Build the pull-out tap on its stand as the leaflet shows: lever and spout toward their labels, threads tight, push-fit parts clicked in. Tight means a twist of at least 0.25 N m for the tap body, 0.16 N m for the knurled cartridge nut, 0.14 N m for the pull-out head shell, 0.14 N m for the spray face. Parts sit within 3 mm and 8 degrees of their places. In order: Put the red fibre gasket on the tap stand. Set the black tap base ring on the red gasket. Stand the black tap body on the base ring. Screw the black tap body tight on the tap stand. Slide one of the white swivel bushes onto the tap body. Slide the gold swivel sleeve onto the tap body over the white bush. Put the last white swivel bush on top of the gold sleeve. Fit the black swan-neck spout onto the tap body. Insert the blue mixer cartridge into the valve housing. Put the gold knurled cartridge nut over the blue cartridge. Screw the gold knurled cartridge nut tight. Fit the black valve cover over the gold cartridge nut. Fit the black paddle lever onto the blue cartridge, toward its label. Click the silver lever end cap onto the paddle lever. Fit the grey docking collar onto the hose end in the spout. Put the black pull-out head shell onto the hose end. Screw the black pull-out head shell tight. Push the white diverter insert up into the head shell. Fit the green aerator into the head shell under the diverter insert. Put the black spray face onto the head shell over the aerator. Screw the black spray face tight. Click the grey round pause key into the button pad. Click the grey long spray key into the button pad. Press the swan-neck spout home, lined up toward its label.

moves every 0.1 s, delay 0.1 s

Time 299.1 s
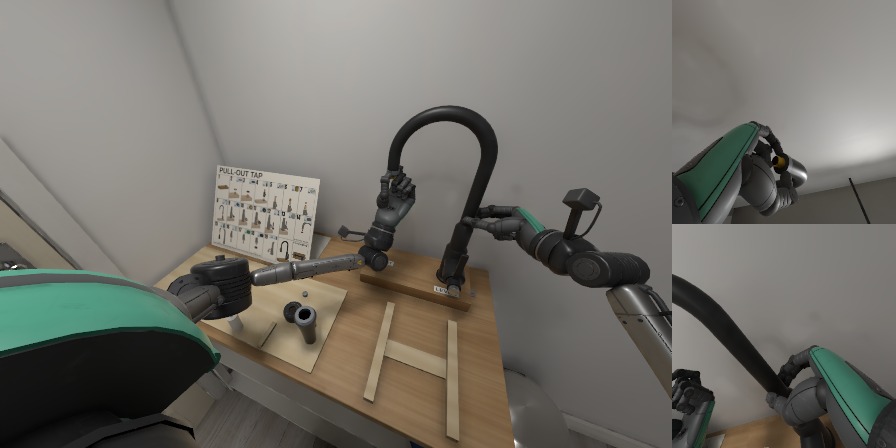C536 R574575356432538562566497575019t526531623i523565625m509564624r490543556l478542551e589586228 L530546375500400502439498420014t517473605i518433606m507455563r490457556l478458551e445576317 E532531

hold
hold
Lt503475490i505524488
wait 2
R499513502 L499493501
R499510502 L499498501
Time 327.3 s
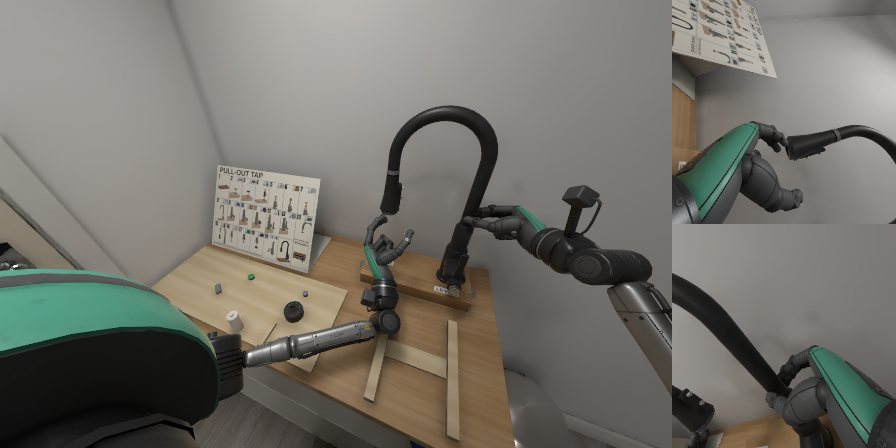C536 R574575356432540562566497575019t526531623i523566625m509564624r490543556l478542551e589586229 L533581363562443554565498424064t515493624i524414626m506414625r490460566l479461559e444598292 E532531

L516499504i500502500
L514500506i500496500
L511501510i500495500
L509501512i500495500
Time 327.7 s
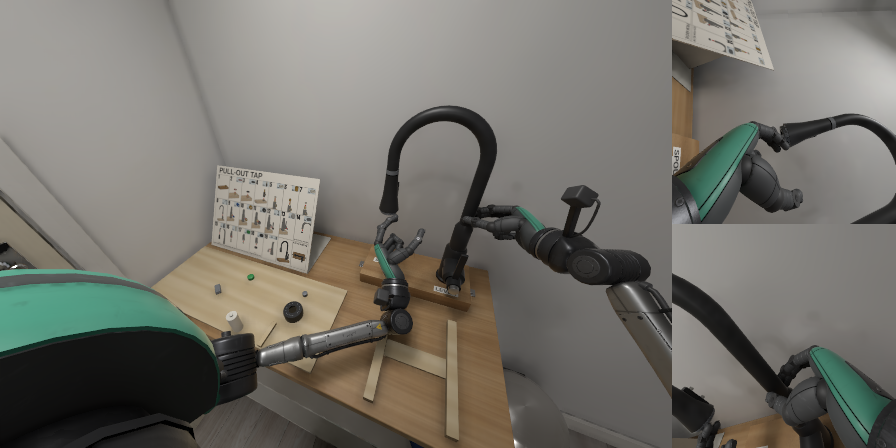C536 R574575356432540561566497575019t526531623i523565625m509564624r490543556l478542551e589586229 L539580363563443553564499423061t515493624i523419626m506414625r490460566l479461559e449599293 E532531

L505501515
L502500517i501494500
L497500517i501493500
L493499516i502492499
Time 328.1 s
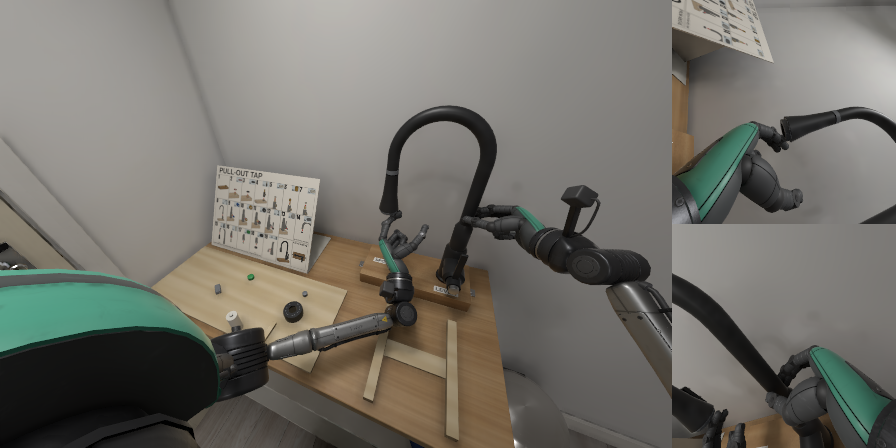C536 R574575356432540561566498575019t526531623i523565625m509564624r490543556l478542551e589586229 L542580369563443553564499423062t515493624i523418626m506414625r490460566l479461559e453597295 E532531

L489499514i502492499
L488499511i502493499
L485499507
L484499504i502496500
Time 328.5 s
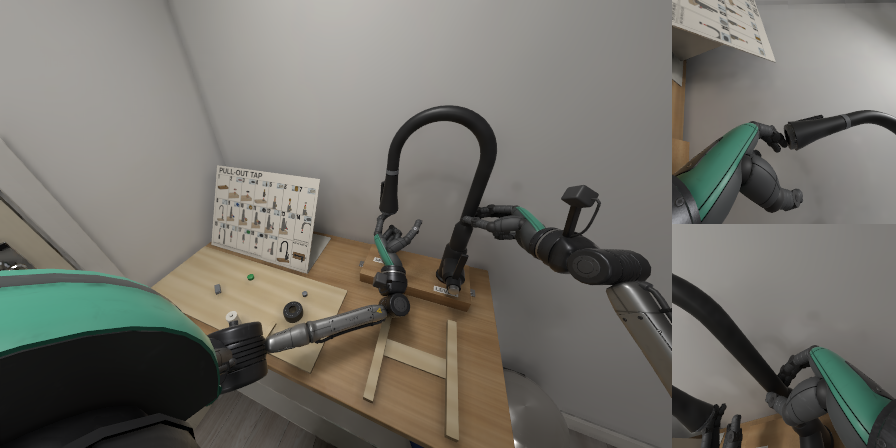C536 R574575356432540561566498575019t526531623i523565625m509564624r490543556l478542551e589586229 L538580373563444553564499423065t515493624i523412625m506414625r490460566l479461559e450596297 E532531

L484499500
L486500496i502500500
L489502492i501502500
L491501490i500503501
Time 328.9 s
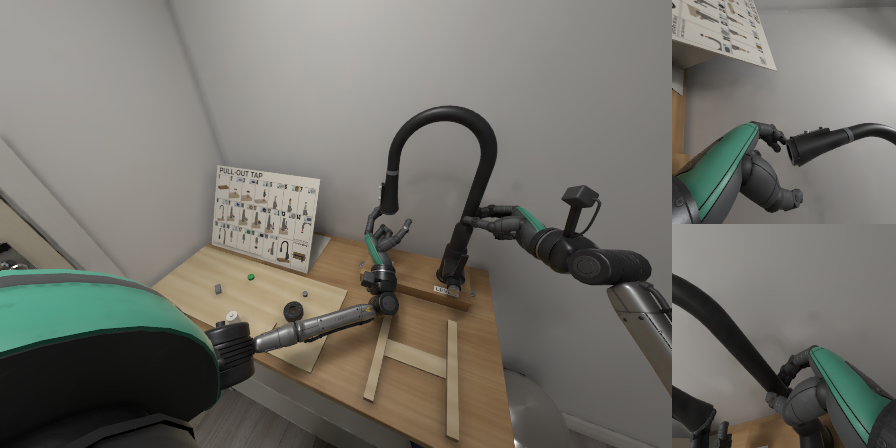C536 R574575356432540562566497575019t526531623i523565625m509564624r490543556l478542551e589586229 L532580373563443553564499423066t515493624i525409625m506414625r490460566l479461559e444596296 E532531

L494501488i499504501
L497501488i499505500
L502501487i499504500
L506500488i499504500
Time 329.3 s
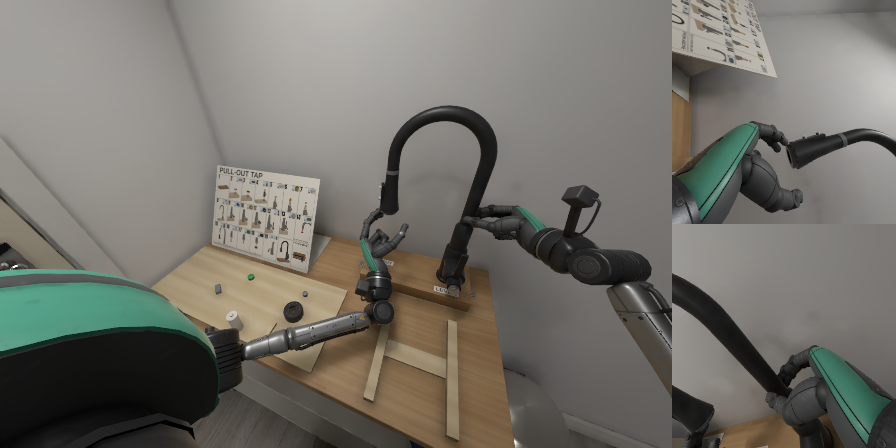C536 R574575356432540562566497575019t526531623i523565625m509564624r490543556l478542551e589586229 L530580367563444554564499423065t515493624i524412625m506414625r490460566l479461559e442597293 E532531

L510500489i499504500
L513500492
L516500495i499508500
L518499499i498509501
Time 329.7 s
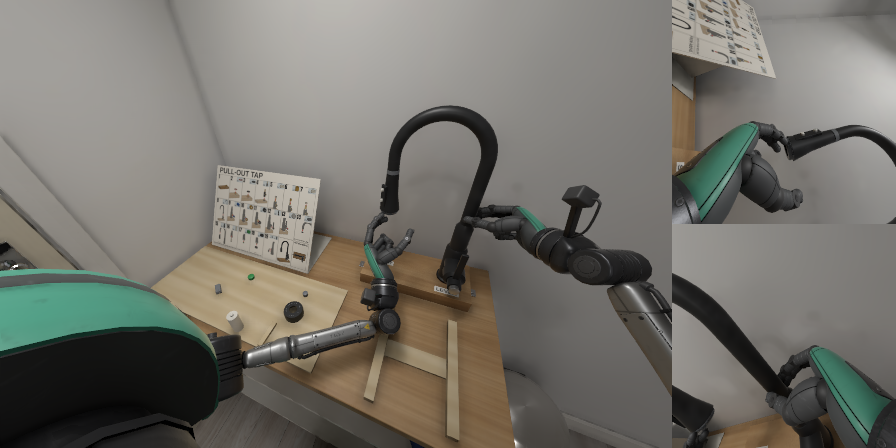C536 R574575356432540562566497575019t526531623i523566625m509564624r490543556l478542551e589586229 L533580363562443554565499424066t515493624i525409625m506414625r490460566l479461559e444598292 E532531

L518498505i498507501
L515499508i499502500
L511501510i500498500
L509501512i501495500
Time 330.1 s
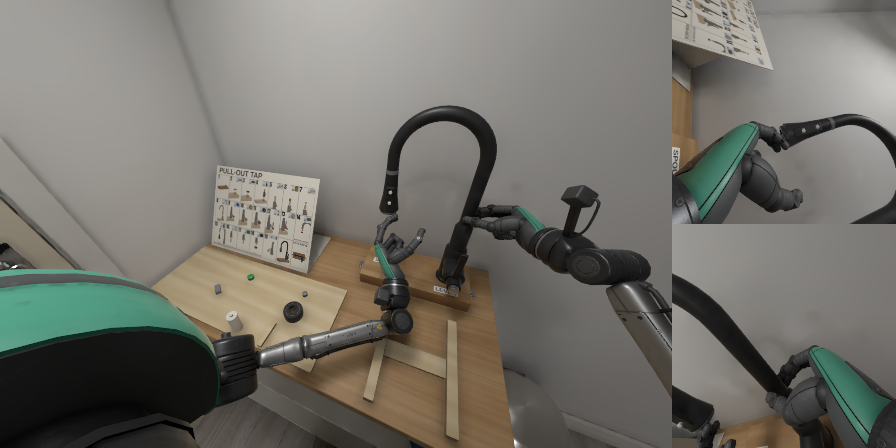C536 R574575356432540561566498575019t526531623i523565625m509564624r490543556l478542551e589586229 L540580364563443554564499424061t515493624i523419625m506414625r490460566l479461559e451599293 E532531

L506500515i501495500
L502500517i501494500
L497500517i501493500
L493500516i502492500
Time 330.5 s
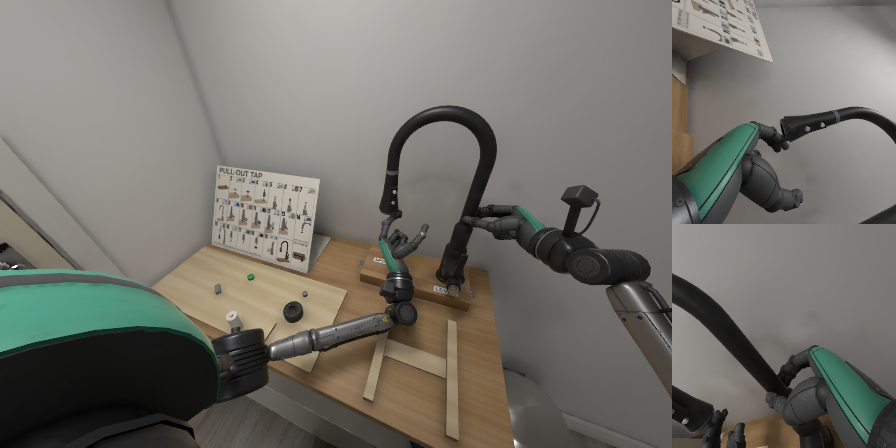C536 R574575356432540561566498575019t526531623i523565625m509564624r490543556l478542551e589586229 L542580369563443553564499423061t515493624i523418626m506414625r490460566l479461559e453597295 E532531

L489499514i502491499
L487499512
L485499508i502493499
L484499504i502496500
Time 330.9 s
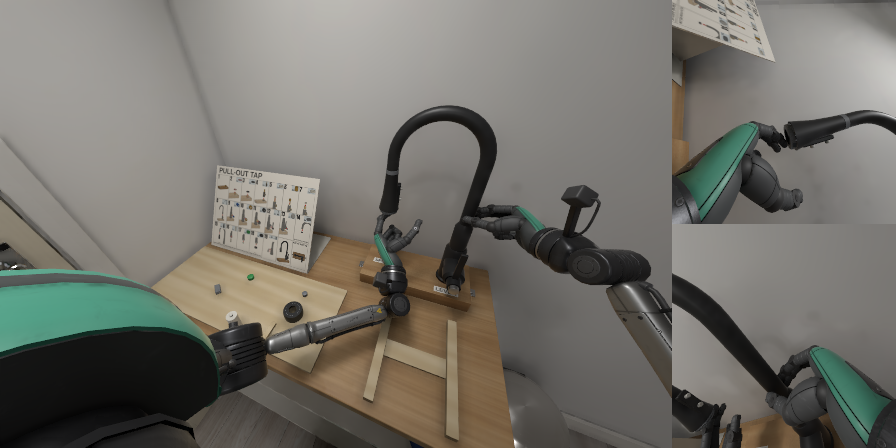C536 R574575356432540561566498575019t526531623i523565625m509564624r490543556l478542551e589586229 L539580373563444553564499423064t515493624i523413625m506414625r490460566l479461559e452597296 E532531

L484499499
Rt499540479m496478489 L486500497i502500500
L492501498i501502500
Li500504500
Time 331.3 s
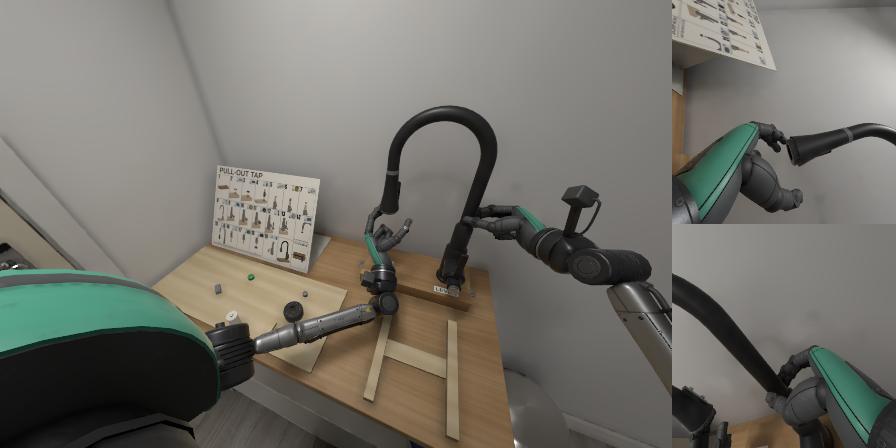C536 R574575356432540562566498575019t526531623i523565625m510564624r490543556l478542551e589586229 L533579373563443553564499423066t515493624i525408625m506414625r490460566l479461559e446597296 E532531

L500501501i499504500
hold
L500501500i499504501
L497500496i499504501
L494500491i499505501
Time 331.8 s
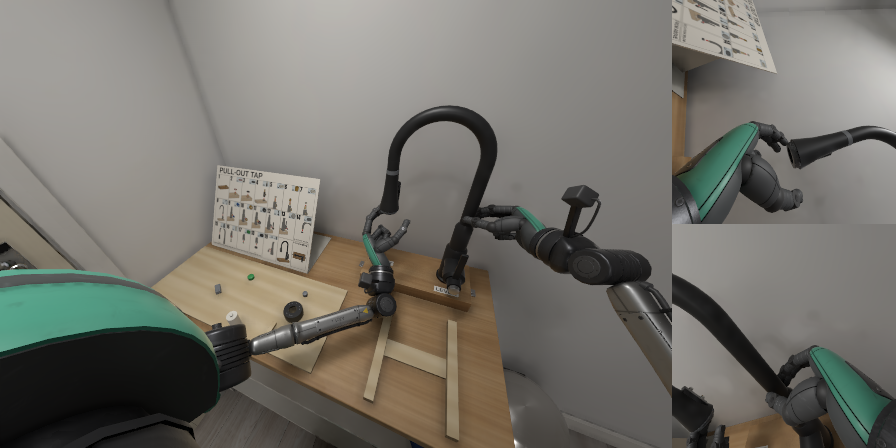C536 R574575356432540561566498575019t526531623i523565625m510564624r490543556l478542551e589586229 L532580372563443553564499423065t515493624i524411625m506414625r490460566l479461559e445597296 E532531

L494500488
L497500487i499506500
L502500487i499506500
L506500487i500506500e501501498
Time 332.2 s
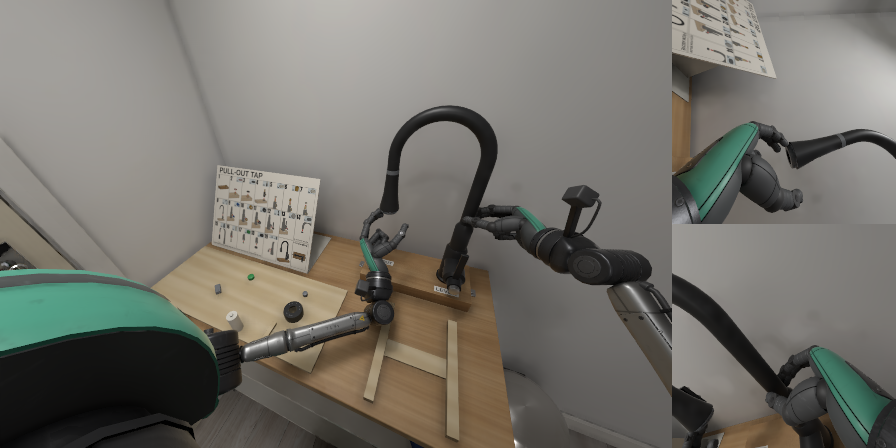C536 R574575356432540561566498575019t526531623i523565625m510564624r490543556l478542551e589586229 L530579367563444554564499423065t515493624i523412626m506414625r490460566l479461559e442597293 E532531

L510500489i500506500
L513499491
L517499495i499508500
L519499500i499508500
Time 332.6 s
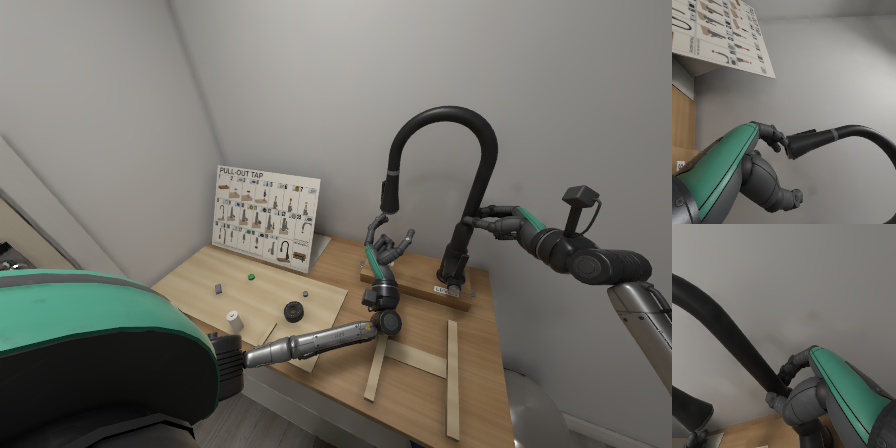C536 R575575356432540562566498575019t526531623i523565625m510564624r490543556l478542551e589586229 L533580362562443555565498424066t515493624i525410625m506414625r490460566l479461559e445599292 E532531

L520498504i498510500
L522497509i497513500
L522496514i495516501
R503502502500500500500 L502502502500500500500t500501500i494518501 B500500500
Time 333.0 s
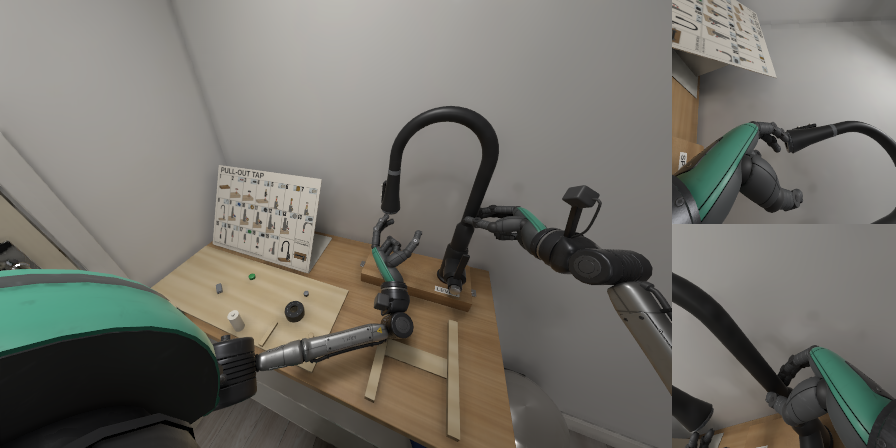C536 R575575357433540562567498574019t526532623i523566625m510565625r490543556l478542551e590586229 L537581363558442557568497427067t515493624i530407624m506414625r490460566l479461559e451599292 E532531

Li492518501
Li496506501
Li500493501
Li501491500
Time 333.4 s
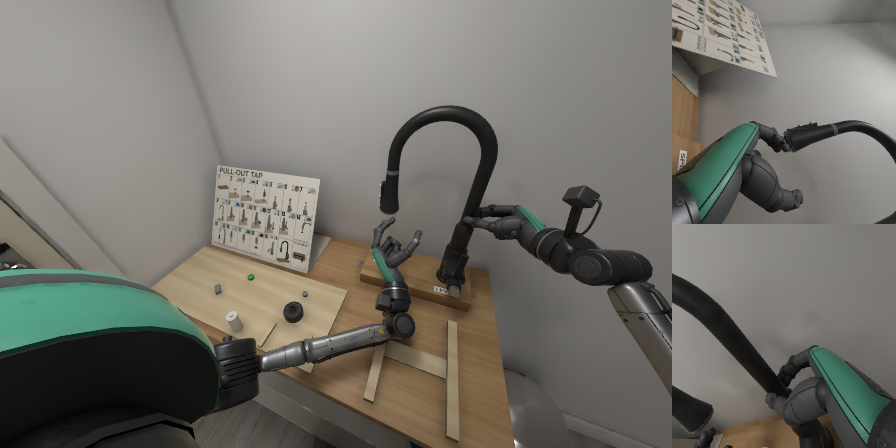C536 R574575356432540562566497575019t526530623i523565625m510563624r490543556l478542551e589586228 L536581362558442557568497427061t515493624i522422626m506414625r490460566l479461559e450599291 E532531

L501501501i501494500
L501502501i501497500
L501503501
L500505500
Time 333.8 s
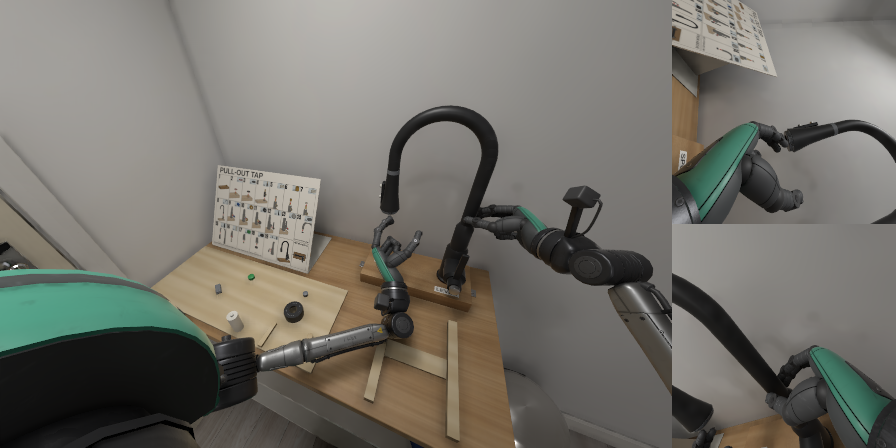C536 R575575356432540562566497575019t526530623i523565625m510563625r490543556l478542551e589586228 L536581362559442556568498426065t515493624i524414626m506414625r490460566l479461559e449599291 E532531

L500506500
L500505500
hold
Rt500541478i498479492m495479488 L501501501
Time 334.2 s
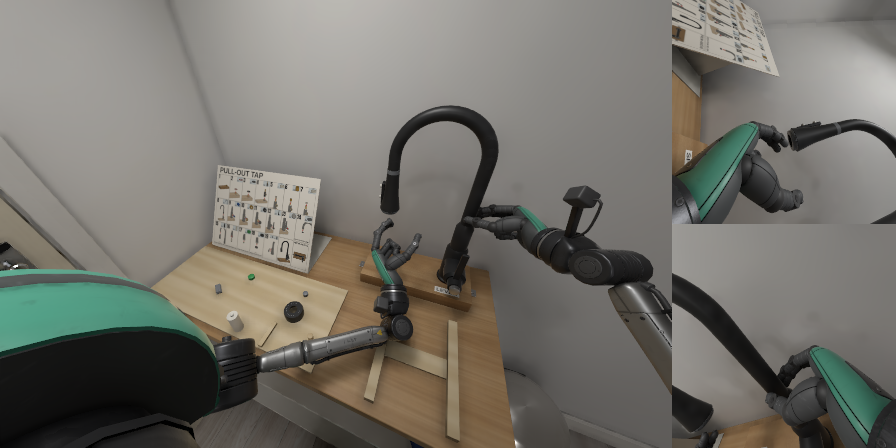C536 R575575356432540562566497575019t526530623i523565625m510563625r490543556l478542551e589586228 L536583362559442556567498426065t515493624i524414626m506414625r490460566l479461559e449599291 E532531

hold
Lt500499500
L498500504500503500500
L495501510500507500500
L492502516501512499500
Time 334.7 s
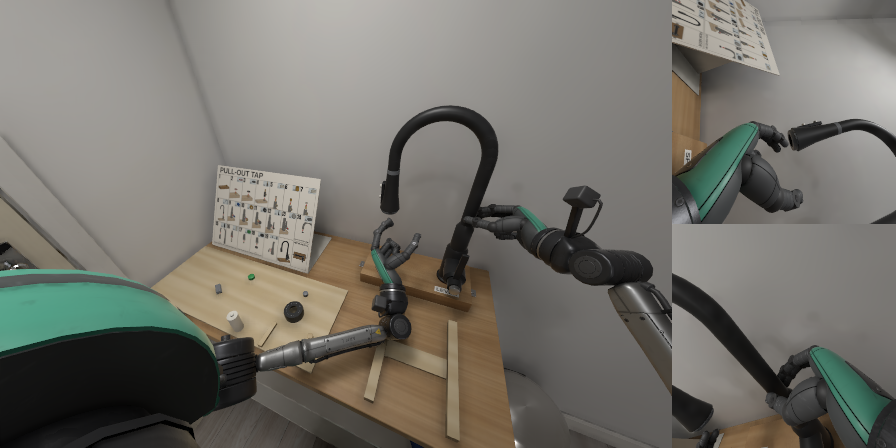C536 R575575356432540562566497575019t526530623i523565625m510563624r490543556l478542551e589586228 L536583363561442554565498424064t515493624i524414626m506414625r490460566l479461559e449599291 E532531

L490502520501518498500
L489502523501524497500
L488502525502527497500
R502503502 L490497523502526497500
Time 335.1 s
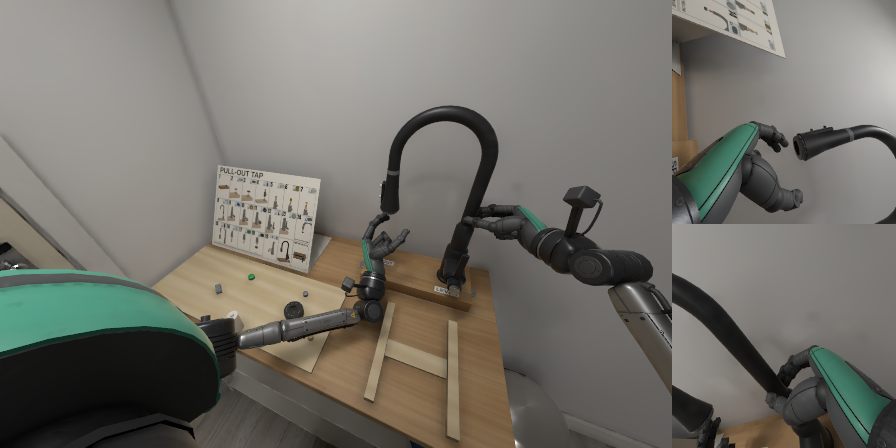C536 R575575356432540562566497575019t526530623i523565625m510563624r490543556l478542551e589586228 L532583370571439534542498409064t515493624i524413626m506414625r490460566l479461559e439594298 E532531

L492491518501523498500
L496485511500517498500
L498483505500509499500
L500483502
